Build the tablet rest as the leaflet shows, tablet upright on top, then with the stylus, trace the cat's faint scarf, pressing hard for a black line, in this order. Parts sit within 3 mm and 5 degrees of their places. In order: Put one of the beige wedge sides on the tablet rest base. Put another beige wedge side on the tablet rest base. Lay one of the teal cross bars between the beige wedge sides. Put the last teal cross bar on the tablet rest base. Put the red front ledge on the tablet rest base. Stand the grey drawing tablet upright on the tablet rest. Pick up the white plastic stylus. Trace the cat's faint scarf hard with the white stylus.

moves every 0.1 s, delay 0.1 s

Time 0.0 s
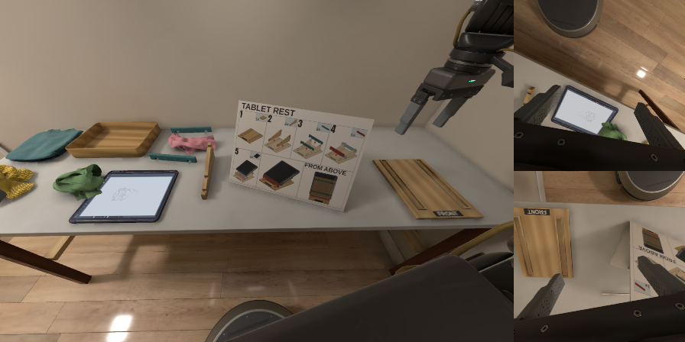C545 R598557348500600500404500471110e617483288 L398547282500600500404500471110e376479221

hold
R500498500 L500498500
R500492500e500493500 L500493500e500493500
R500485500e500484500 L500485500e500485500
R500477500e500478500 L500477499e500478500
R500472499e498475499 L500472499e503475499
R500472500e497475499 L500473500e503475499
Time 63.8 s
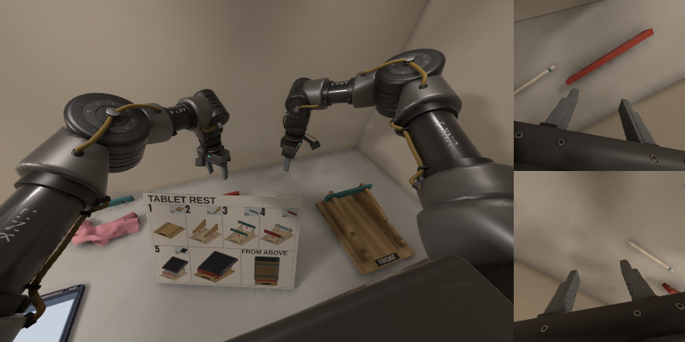C545 R531624387500600500455500411061e574531348 L459624371500600500410500544060e438540313

R460507487500487500500 L460503485502507503500
R448508483500484500500 L449504480503509504500
R441510480500481500500e454504503 L442504478503510504500
R440510480500480500500e450503500 L440504476503510504500e441487484
R441511480500481500500 L441505476503510504500
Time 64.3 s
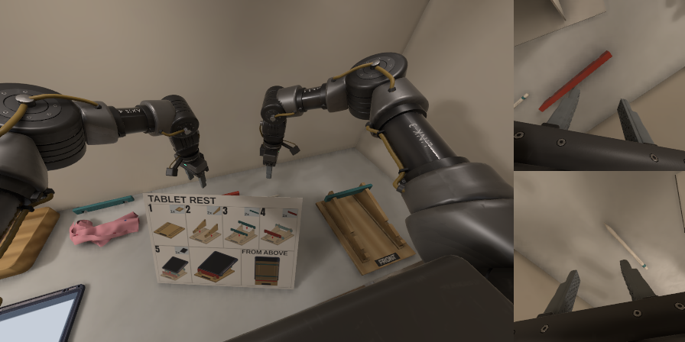C545 R509628379500600500479500402061e560533350 L437626362494600505418492556057e414535310

R440511480500481500500 L441505476503510505496
R440511480500481500500 L441505478503510504500
R439510481501480500500 L439504480503510504500e453493474
R442510481501481500500 L438505483504510504500
R447509482500482500500 L438505486504510504500
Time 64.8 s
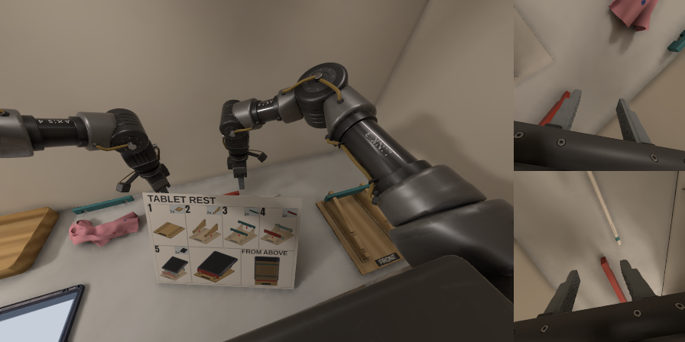C545 R479633369500600500513500401061e533537347 L407628351488599512430483569053e388531299

R458508486500486500500 L437505490504511504500e456509469
R470506490500490501500 L437504494504511504496e456517467
R485503495 L438505497504510504500e460520467
L438505500505510504494e465520468
R500499500500500500500 L438504503505510503500e471517470
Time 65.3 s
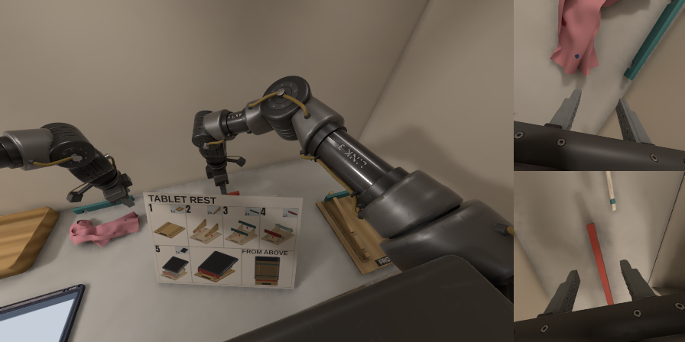C545 R463636364500600500531500405061e516541340 L376631347485596522444474579047e367536283

L437504504505510503500e477513474
L437505505505510503500e480514475
L438505505506510503500e483517479
L441504505506510503500
L444504504505509502497
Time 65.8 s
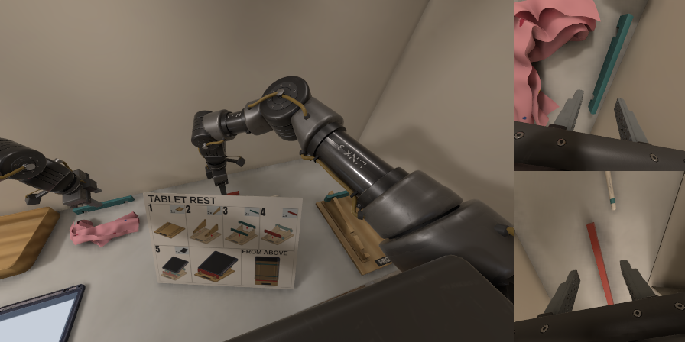C545 R463636364500600500531500405061e515541340 L345634348485593532460464585047e356544270

L456502504504508502500
L469502503503505501500
L485500502502503501500
hold
hold
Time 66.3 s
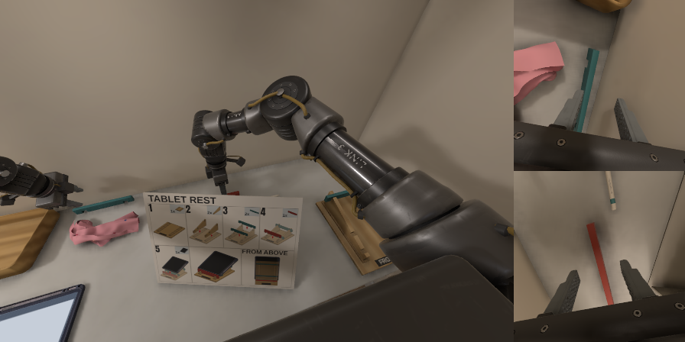C545 R463636364500600500531500405061e515541340 L328635349487591538470459586044e354548267

hold
hold
hold
L500511501500500500496
L501523500500500500492
L501535500e505519507
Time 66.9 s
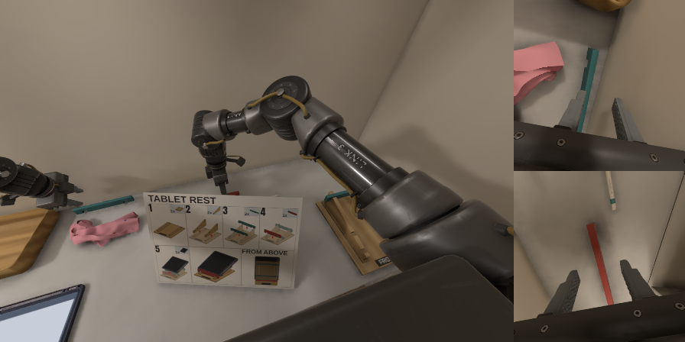C545 R463636364500600500531500405061e515541340 L328636350486591539470459586040e353549267

L500538500e505521510
L500535500
L500527499
L500513500
hold
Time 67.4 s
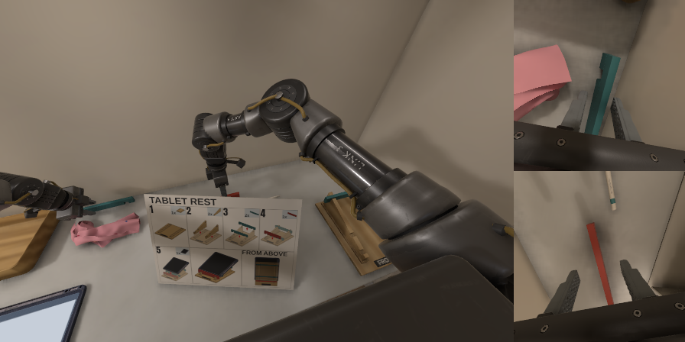C545 R463638364500600500531500405061e515542340 L328654350487591538470459586036e356560271

L501500500
L501500500500500500464
hold
hold
hold
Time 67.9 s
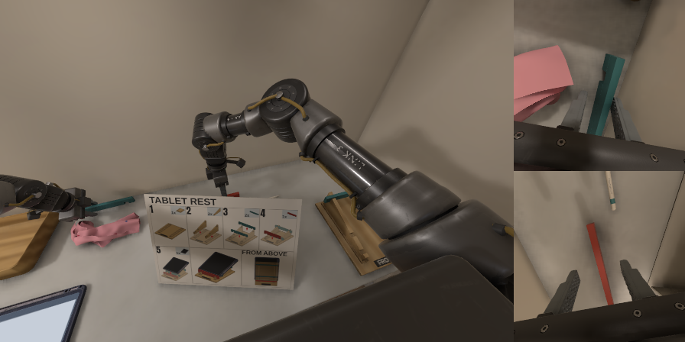C545 R463638364500600500531500405061e515542340 L328655350486591538470459586035e356561271

hold
hold
hold
hold
R500511500500500500491 L503488498
R500523500500500500483 L508476496499500499500
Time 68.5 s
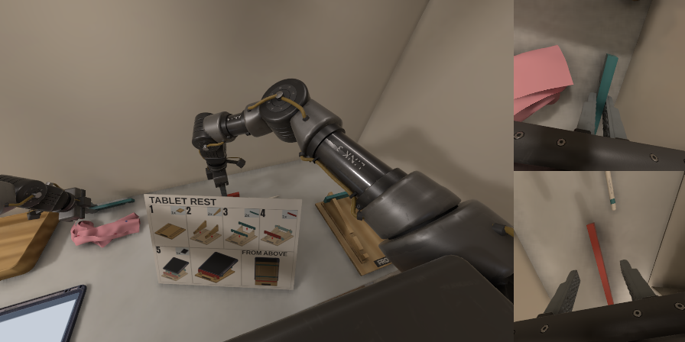C545 R463638364500600500531500405061e515542340 L328655350487591538470459586011e356561271

R500535500 L522464492496500498500
R500538500501499500500 L536461487493500498500
R500535500e496531498 L547459483491500498500
R501526500501500501460 L550461480491500497500e500468497
R501514500500501501460 L552463479490500496500e503469500
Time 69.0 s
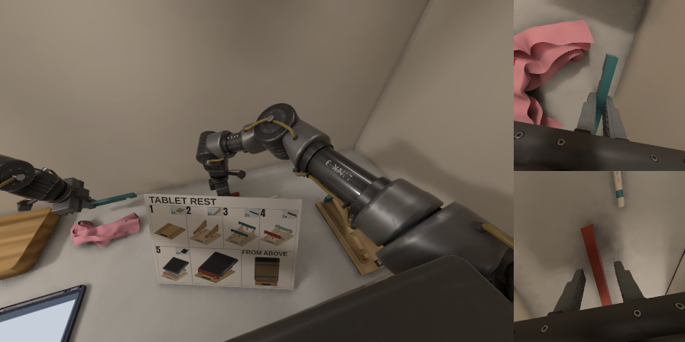C545 R463654364500600500531500405037e512554339 L343637344489595530469468589011e353548266

R500504500500500500470 L552463479490500496500e506470504
L554464479490500496500e508474506
L552464479490500497500e510473507
L552465479490500497500e513473510
L553464480490500496500e517466511
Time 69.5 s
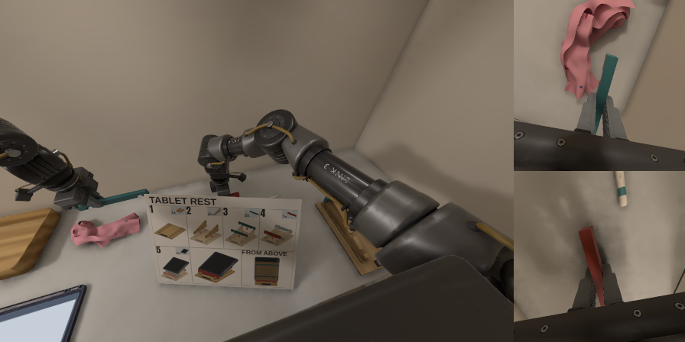C545 R463657364500600500531500405012e512558339 L369620334494599516467483593011e355535267

L552465480490500496500e520464512
L548467481491500497500e522462511
L538474485492500497500e519470508
L527481489494500498500e513482506
L514490494e507493504
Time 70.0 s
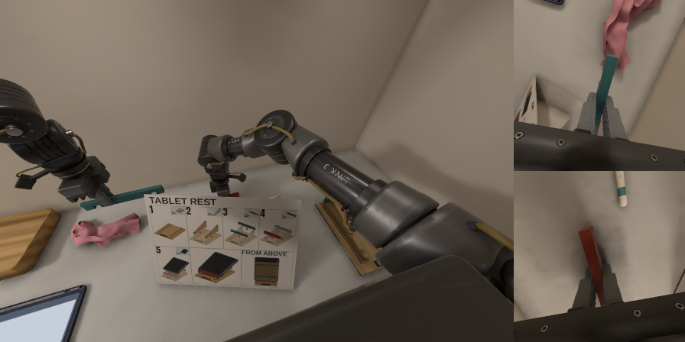C545 R463657364500600500531500405012e512558339 L391605326499600502467498594011e364518272

Le503497502
hold
hold
hold
R504490501500499500500
R509480503500496500500
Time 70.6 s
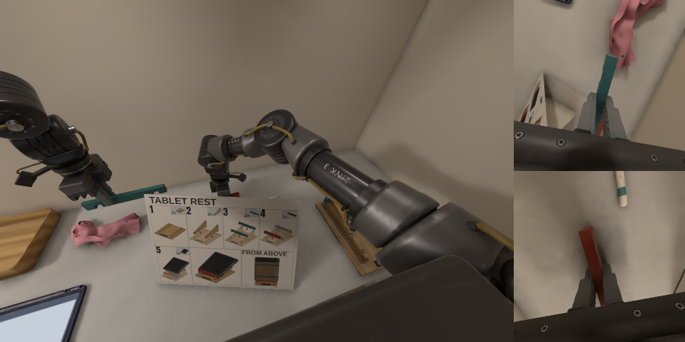C545 R463657364500600500531500405012e512558339 L393603325500600500467500594011e366517273

R523472508500489500500
R538472512500483500500
R550473516500478500500
R554477517500476500500
R556479518500474500500
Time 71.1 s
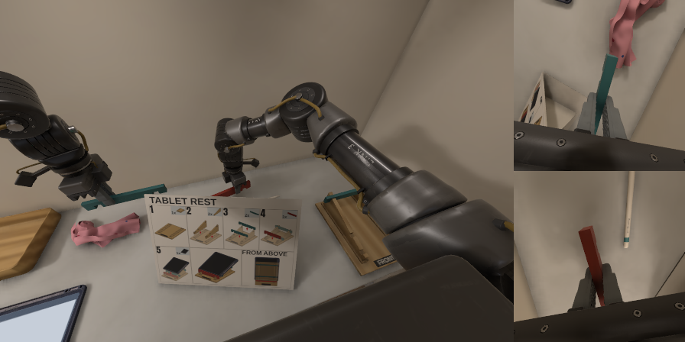C545 R479644369500600501554501416012e526546345 L393603325500600500467500594011e366517273

R555480518499474500500e550480509
R555480518499474500500e551486507
R555481517500475500500e550488504
R556481518500475500500e547490502
R556481518500475499500e546490499
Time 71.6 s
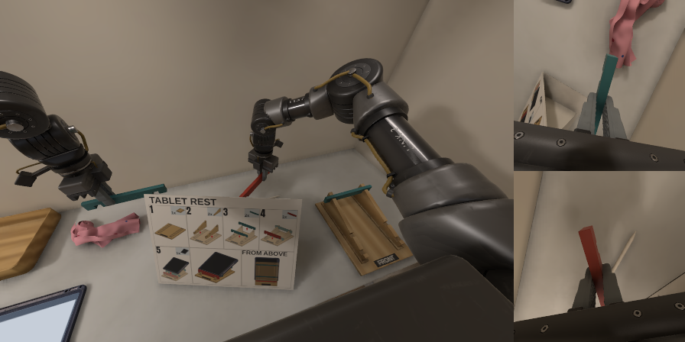C545 R506635378499600500585501447012e551536350 L393603324500600500467500594011e366516273

R552481517500476500500e543491497
R548483515500477500500e538494496
R538486512500482500500
R528490509500487499500
R514495504500493499500
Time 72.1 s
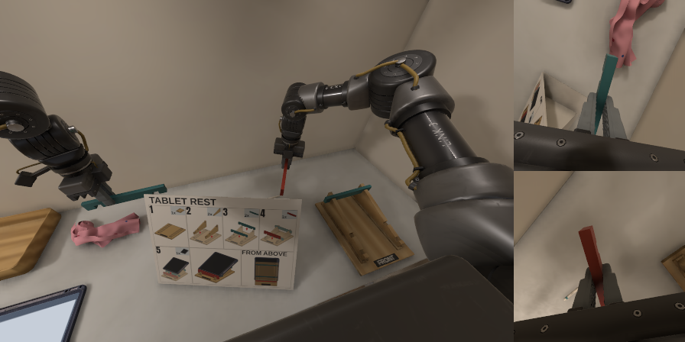C545 R529627386499600500598501482012e571532349 L393603325500600500467500594011e365517273

R505498502
hold
hold
hold
B500500498
B500500492
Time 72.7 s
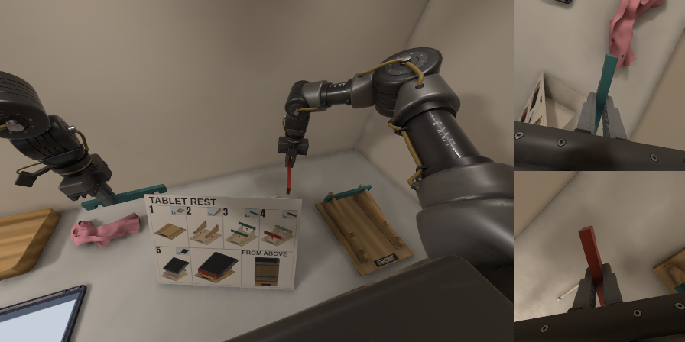C545 R531626387500600500599500486012e573531348 L393603324500600500467500594011e366517273

B500500483
B500500473
R502500500 L502499501 B500500464
R503500499 B500500455
L502500501 B500500447
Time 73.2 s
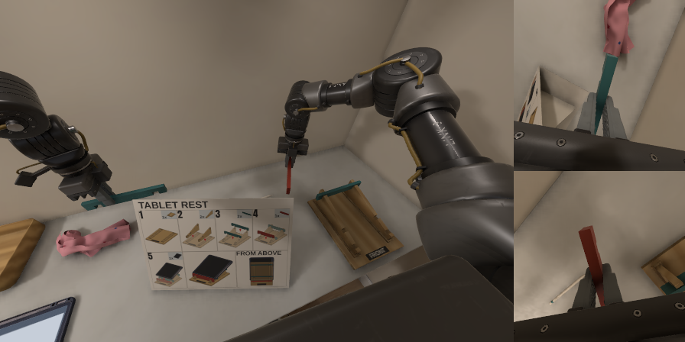C545 R532626387500600500599500486012e573531349 L393603325500600500467500594011e366517273

B500500440
R501499500 B500500433
L501499500 B500500428
B500500424
R501500499500501500500 B500500420
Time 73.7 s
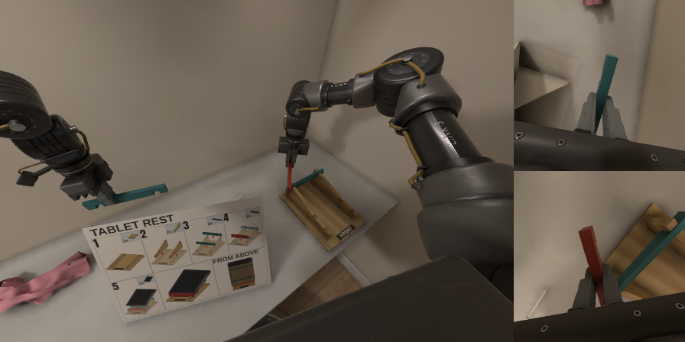C545 R532626387500600500599500486012e574531348 L394603325500600500467500594011e366517273

B500500416
B500500414
L501499500 B500500413
B500500414
B500500414
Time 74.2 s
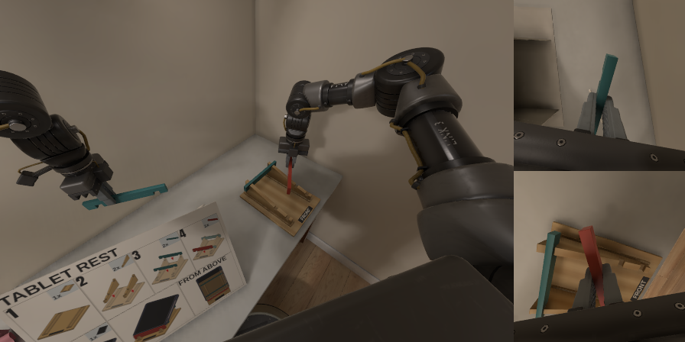C545 R532626387500600500599500485012e574531348 L394603325500600500467500594011e366517273

B500500418
B500500422
B500500425
B500500430
L500500499 B500500437
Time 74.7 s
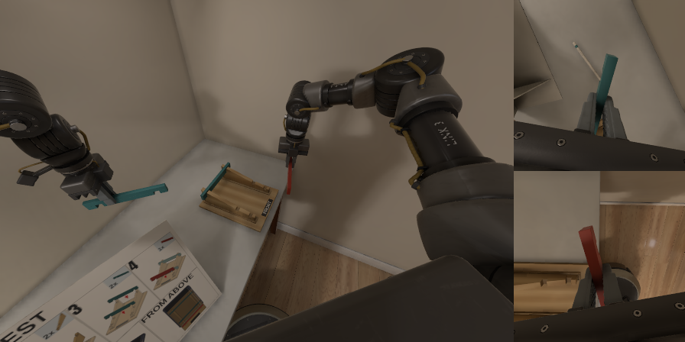C545 R532626387500600500599500485012e574531348 L394603325500600500467500594011e366517273

R499499500 B500500444
B500500451
L499500499 B500500460
L498500499 B500500469
R499500500 B500500478
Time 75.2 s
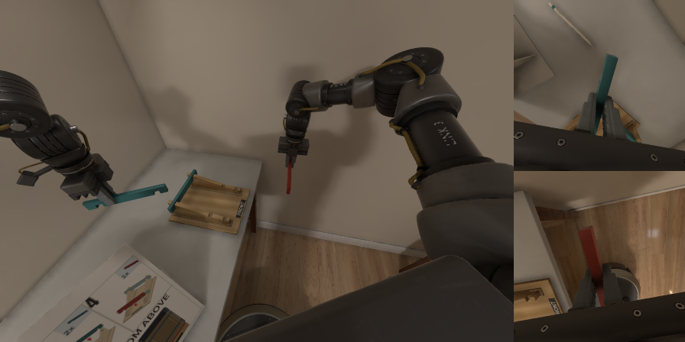C545 R532626387500600500599500485012e573531348 L394603325499600500467500594011e366517273

R499500500500499500500 B500500487
R498499500 L499500498
hold
L499499499
hold
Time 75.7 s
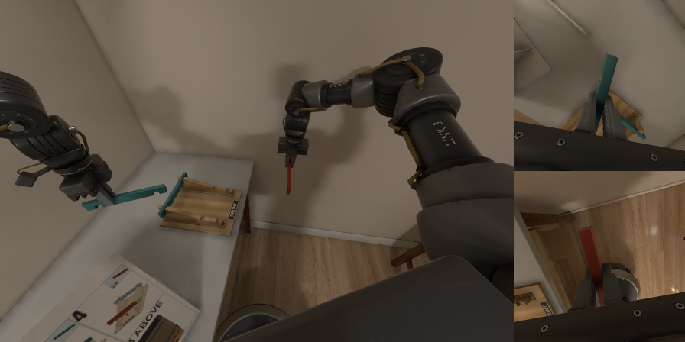C545 R531626387500600500599500486012e573531348 L393603324500600500467500594011e366517273

hold
hold
L509502505500507500500
L518505512500515500500
L529509520500524500500
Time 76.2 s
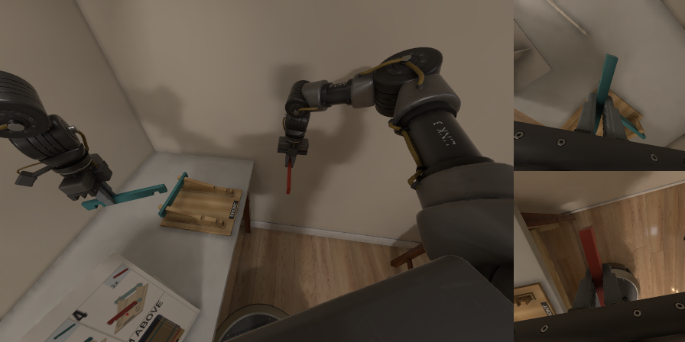C545 R531626387500600500599500486012e573531349 L394603325500600500469500595011e366517273

L537511525500530500500
L543512528500534500500
L543512529501535500500e538502533
L543512529501535499500e540502531
L543513529501536500500
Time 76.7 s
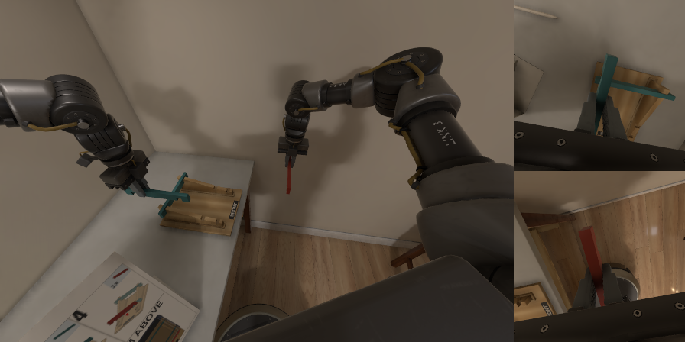C545 R531626387500600500599500486012e573531348 L412609337499600500519500598011e381518288

L543513528500535500500
L543513529500535500500
L543513529501535499500
L541513528501535500500
L540515526501536500500
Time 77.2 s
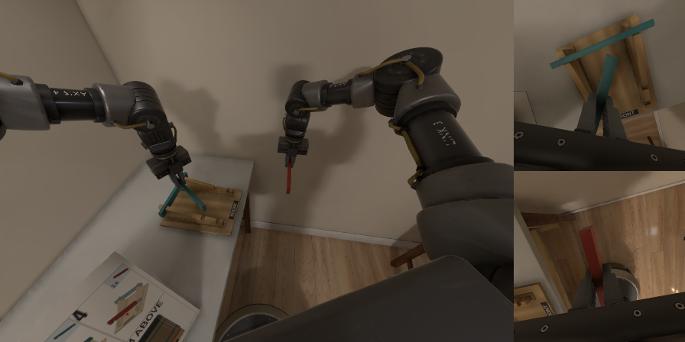C545 R531626387500600500599500486012e573531348 L433615352500600500572500569011e403521303

L537518525501536500500
L531524521500536500500e538522513
L524531516500535500500e530533513
L513536509500531500500e515537510
L504537503501526499500
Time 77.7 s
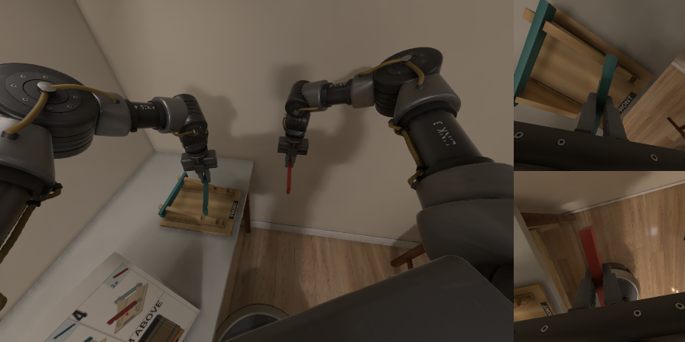C545 R531626387500600500599500486012e573531348 L450626364500600500599500514011e424531311

L499530500501518499500
L499520499500509500500e499515502
L501511499500503500500e500514502
L501507500e499511501
L499504500
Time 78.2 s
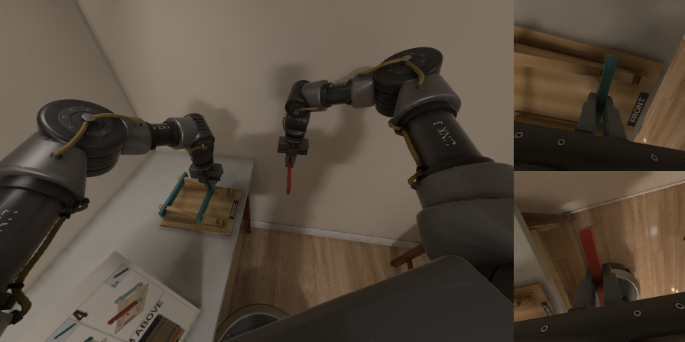C545 R531626387500600500599500486012e573531349 L451639365500600500599500487011e425543314

hold
hold
hold
hold
L501503499
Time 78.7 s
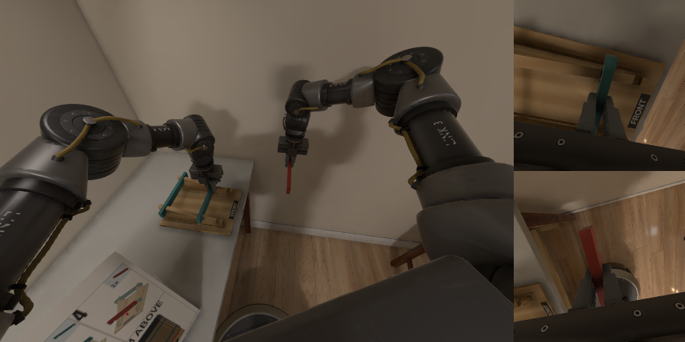C545 R531625387500600500599500486012e573531348 L451640365500600500599500487011e425544314

L502506499500500501500
L502506499
L501504500
L500504500
L500504500
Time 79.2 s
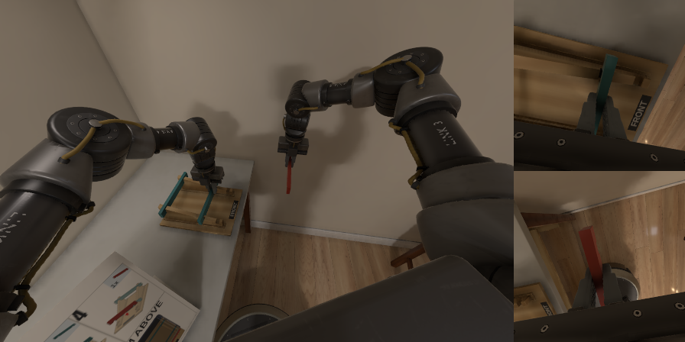C545 R531626387500600500599500486012e573531348 L452642364499600500599501487011e426545314

L500503500
hold
L500500499
hold
hold
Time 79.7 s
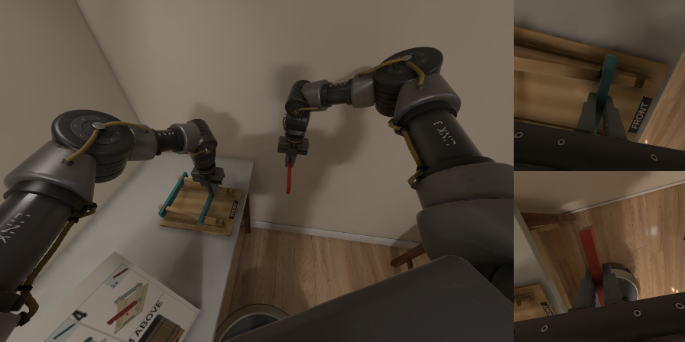C545 R531626387500600500599500486012e573531348 L452644364499600500599501487011e426546314

hold
L500501500
L500503500
L500504500499500499500
L500505500
L499504500
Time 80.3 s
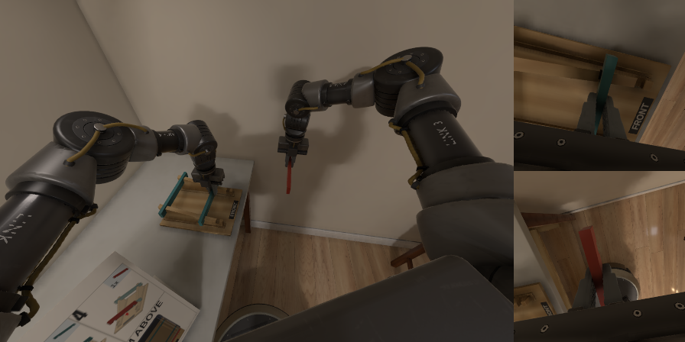C545 R531626387500600500599500486012e573531348 L452644364500600500599500487011e426547314

L499503500
L499502500
L499502499
L498501499
L498502500
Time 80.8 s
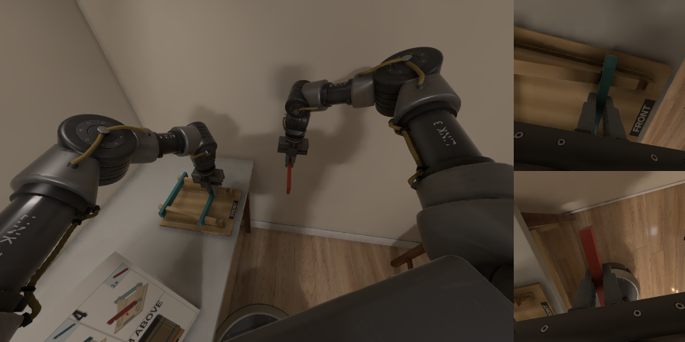C545 R531626387500600500599500486012e573531348 L451646365500600500599500487011e427549314

hold
L500502500
L500502500
L500503499
L500503500
